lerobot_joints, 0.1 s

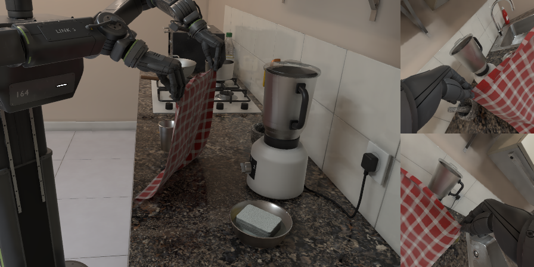R joints 102 20 -88 107 51 -62 72, 526 97 319, 26 24 -94, 82 45 34, 0, tips 12 36 105, 19 43 106, 4 40 106, -11 38 102, -23 40 91. L joints 31 119 -24 130 81 -44 52, 427 390 320, 19 -2 -98, -97 -17 -18, 0, tips 13 -35 106, 18 -45 106, 4 -41 105, -11 -39 102, -24 -40 91. Torso joints 824. Camera 1042 -518 569, -54 74 -40, 80 60 5
{"right_j1.pos": 101.5, "right_j2.pos": 20.3, "right_j3.pos": -88.4, "right_j4.pos": 107.2, "right_j5.pos": 51.1, "right_j6.pos": -61.8, "right_j7.pos": 72.3, "right_grip.pos": 0, "right_thumb_x.pos": 12.4, "right_thumb_y.pos": 35.9, "right_thumb_z.pos": 105.2, "right_index_x.pos": 19.0, "right_index_y.pos": 43.2, "right_index_z.pos": 105.9, "right_middle_x.pos": 3.5, "right_middle_y.pos": 39.6, "right_middle_z.pos": 105.8, "right_ring_x.pos": -10.9, "right_ring_y.pos": 38.3, "right_ring_z.pos": 102.4, "right_little_x.pos": -23.2, "right_little_y.pos": 39.9, "right_little_z.pos": 91.3, "left_j1.pos": 31.2, "left_j2.pos": 119.1, "left_j3.pos": -24.4, "left_j4.pos": 130.3, "left_j5.pos": 81.4, "left_j6.pos": -43.9, "left_j7.pos": 52.3, "left_grip.pos": 0, "left_thumb_x.pos": 13.2, "left_thumb_y.pos": -35.2, "left_thumb_z.pos": 105.5, "left_index_x.pos": 18.4, "left_index_y.pos": -44.9, "left_index_z.pos": 106.3, "left_middle_x.pos": 3.8, "left_middle_y.pos": -41.3, "left_middle_z.pos": 105.4, "left_ring_x.pos": -10.9, "left_ring_y.pos": -38.5, "left_ring_z.pos": 102.1, "left_little_x.pos": -23.6, "left_little_y.pos": -39.8, "left_little_z.pos": 91.3, "t1.pos": 823.8}

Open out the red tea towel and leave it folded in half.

{"right_j1.pos": 97.0, "right_j2.pos": 15.4, "right_j3.pos": -91.5, "right_j4.pos": 97.8, "right_j5.pos": 42.7, "right_j6.pos": -58.3, "right_j7.pos": 73.7, "right_grip.pos": 0, "right_thumb_x.pos": 18.1, "right_thumb_y.pos": 72.3, "right_thumb_z.pos": 83.5, "right_index_x.pos": 14.6, "right_index_y.pos": 20.3, "right_index_z.pos": 93.9, "right_middle_x.pos": 4.3, "right_middle_y.pos": 29.4, "right_middle_z.pos": 99.9, "right_ring_x.pos": -10.9, "right_ring_y.pos": 38.2, "right_ring_z.pos": 102.4, "right_little_x.pos": -23.5, "right_little_y.pos": 40.6, "right_little_z.pos": 91.3, "left_j1.pos": 25.1, "left_j2.pos": 109.3, "left_j3.pos": -24.7, "left_j4.pos": 125.3, "left_j5.pos": 64.7, "left_j6.pos": -41.6, "left_j7.pos": 61.1, "left_grip.pos": 0, "left_thumb_x.pos": 18.3, "left_thumb_y.pos": -72.8, "left_thumb_z.pos": 83.9, "left_index_x.pos": 15.6, "left_index_y.pos": -21.3, "left_index_z.pos": 94.9, "left_middle_x.pos": 4.1, "left_middle_y.pos": -31.8, "left_middle_z.pos": 99.9, "left_ring_x.pos": -10.8, "left_ring_y.pos": -39.1, "left_ring_z.pos": 102.1, "left_little_x.pos": -23.5, "left_little_y.pos": -39.8, "left_little_z.pos": 91.3, "t1.pos": 822.8}
